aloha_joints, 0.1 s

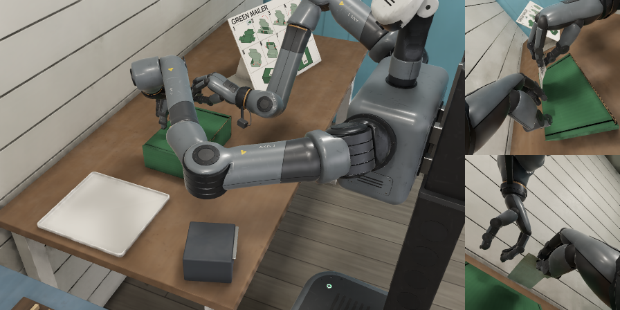R joints 117 38 -133 120 2 -88 148, 600 15 970, 83 7 -55, 55 4 83, 0, tips 17 42 123, 24 53 125, 6 55 124, -13 49 120. L joints 69 58 -53 95 98 -65 -25, 635 114 936, 6 4 -100, -33 94 1, 31, tips 17 -23 124, 26 -71 125, 6 -71 124, -15 -71 121. Torso joints 540. Base. Camera -98 1034 1682, 39 -70 -60, -87 -49 1
[1.201, 1.021, -0.925, 1.652, 1.707, -1.143, -0.434, 0.32, 0.017, -0.023, 0.124, 0.026, -0.071, 0.125, 0.006, -0.071, 0.124, -0.015, -0.071, 0.121, 2.049, 0.655, -2.323, 2.103, 0.028, -1.535, 2.576, 0.00, 0.017, 0.042, 0.123, 0.024, 0.053, 0.125, 0.006, 0.055, 0.124, -0.013, 0.049, 0.120, 0.540, 0.000, 0.000, 0.000]

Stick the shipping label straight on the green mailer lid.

[1.199, 1.019, -0.927, 1.651, 1.704, -1.140, -0.433, 0.32, 0.017, -0.023, 0.124, 0.026, -0.071, 0.124, 0.006, -0.072, 0.124, -0.015, -0.071, 0.121, 1.976, 0.649, -2.306, 2.075, -0.024, -1.569, 2.561, 0.00, 0.020, 0.057, 0.117, 0.023, 0.042, 0.120, 0.006, 0.049, 0.121, -0.013, 0.049, 0.120, 0.541, 0.000, 0.000, 0.000]
